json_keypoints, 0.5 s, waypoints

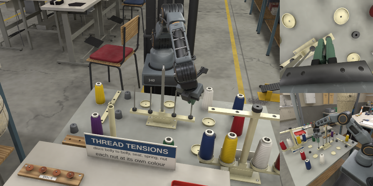R 529 155 934, -40 22 -89, 48 88 0, 5. Camera 1496 58 1566, -84 -11 -53, -12 99 -2
{"arm": {"points": [576.5, 128.9, 1041.2, 523.0, 144.0, 934.2, 535.1, 165.9, 934.1]}}

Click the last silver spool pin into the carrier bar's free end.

{"arm": {"points": [576.5, 129.5, 1039.0, 524.2, 146.6, 931.9, 533.9, 164.1, 931.8]}}
